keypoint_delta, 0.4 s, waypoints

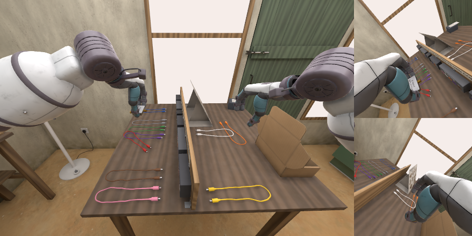R 267 250 435, -4 97 25, -16 -25 95, 65, tips 21 15 153, 30 101 154, 6 100 155. L -156 240 473, 0 99 13, -7 13 -99, 50, tips 21 -22 153, 30 -92 155, 6 -92 155. Base. Head 0 31. Camera 1413, 0 52 85, 100 0 0

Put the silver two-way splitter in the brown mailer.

R500500500500501495499498504t500500500i500500500m500500500 L504498500502498515498502485t502483497i500512498m500506499 B500500500
